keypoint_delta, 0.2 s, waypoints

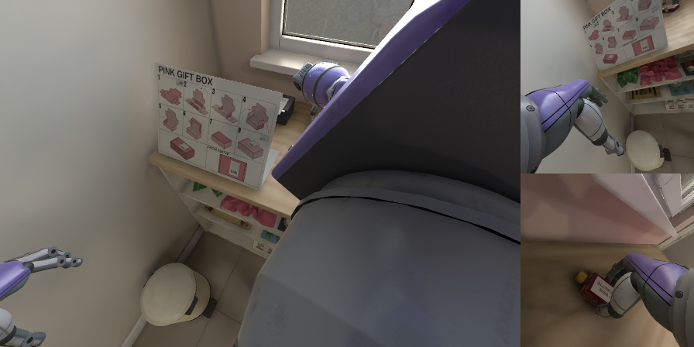R 255 512 635, 2 99 -11, 98 0 19, 45, tips 16 16 124, 21 76 125, 4 76 125, -12 76 122. L -333 360 14, 0 100 0, 9 -1 -100, 88, tips 15 4 124, 21 -99 126, 4 -98 126, -12 -99 122. Base. Head -55 54. Camera 1391, 0 81 59, 100 0 0

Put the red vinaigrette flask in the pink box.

R501472500515499504486499498t501527494i499484497m500491498r500497500 L500500500500500505501500496t500500500i500499500m500500500r500500500 B500500500
